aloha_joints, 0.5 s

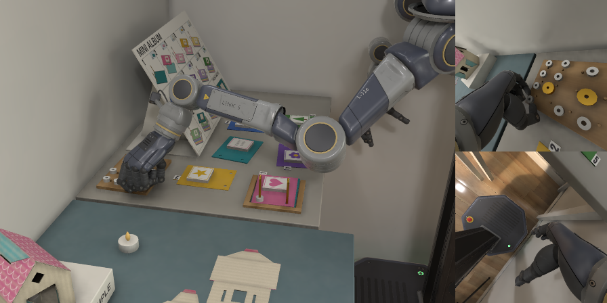R joints 2 -45 -4 142 2 -101 0, 102 -169 761, -65 4 -76, 76 7 -64, 96, tips 15 -12 123, 21 106 124, 4 106 125, -13 107 122, -28 104 102. L joints 32 57 -56 59 12 -79 62, 653 347 804, 0 0 -100, -68 -74 0, 11, tips 17 -28 106, 17 -66 108, 6 -43 74, -10 -40 66, -22 -39 60. Torso joints 510. Base. Camera 273 1249 1401, 19 -87 -46, -98 -21 0
[0.563, 1.002, -0.973, 1.031, 0.215, -1.383, 1.080, 0.12, 0.017, -0.028, 0.106, 0.017, -0.066, 0.108, 0.006, -0.043, 0.074, -0.010, -0.040, 0.066, -0.022, -0.039, 0.060, 0.032, -0.788, -0.071, 2.485, 0.031, -1.754, -0.006, 1.00, 0.015, -0.012, 0.123, 0.021, 0.106, 0.124, 0.004, 0.106, 0.125, -0.013, 0.107, 0.122, -0.028, 0.104, 0.102, 0.510, 0.000, 0.000, 0.000]

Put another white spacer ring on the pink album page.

[0.563, 1.002, -0.973, 1.029, 0.215, -1.381, 1.079, 0.02, 0.018, -0.033, 0.106, 0.018, -0.058, 0.108, 0.006, -0.043, 0.074, -0.010, -0.041, 0.065, -0.021, -0.039, 0.059, 0.032, -0.787, -0.071, 2.485, 0.031, -1.755, -0.006, 1.00, 0.015, -0.012, 0.123, 0.021, 0.106, 0.124, 0.004, 0.106, 0.125, -0.013, 0.107, 0.122, -0.028, 0.104, 0.102, 0.510, 0.000, 0.000, 0.000]
